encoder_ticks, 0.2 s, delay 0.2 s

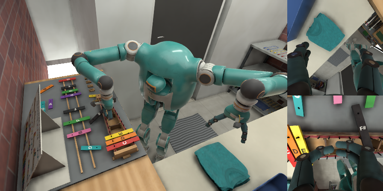R joints 82 62 -58 118 -93 94 20, 423 -168 925, 1 1 -100, -60 -80 -1, 3, tips 0 -11 130, 12 9 131, -12 9 131. L joints 14 107 23 115 -66 101 -55, 340 402 1080, 0 0 -100, 0 -100 0, 126, tips 0 75 145, 12 -74 147, -12 -74 147. Torso joints 452. Base. Camera 929 256 1646, -70 -31 -65, -46 89 8
2986,2755,1386,3387,990,3120,2272,3,0,-11,130,12,9,131,-12,9,131,2207,3260,2314,3357,1294,3201,1425,126,0,75,145,12,-74,147,-12,-74,147,452,0,0,2048

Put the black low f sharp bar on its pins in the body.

2947,2848,1411,3415,1010,3100,2140,27,0,-23,129,12,22,131,-12,21,131,2207,3260,2314,3357,1294,3201,1425,126,0,75,145,12,-74,147,-12,-74,147,452,0,0,2048
